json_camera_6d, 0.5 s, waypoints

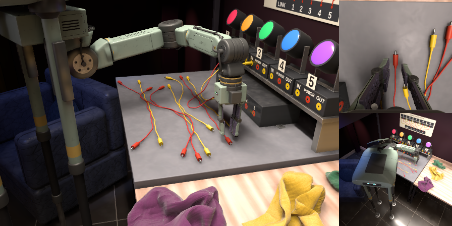R 184 49 973, 2 92 38, -98 10 -19, 26. Base. Camera 516, 0 -90 -44
{"arm": {"position": [0.184, 0.049, 0.973], "rotation": [0.219, 0.367, -0.904, -0.976, 0.101, -0.195], "gripper": 0.026}, "base": [0.000, 0.000, 0.000]}

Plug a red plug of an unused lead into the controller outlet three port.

{"arm": {"position": [0.186, 0.070, 0.984], "rotation": [0.210, 0.364, -0.907, -0.977, 0.094, -0.189], "gripper": 0.000}, "base": [0.000, 0.000, 0.000]}
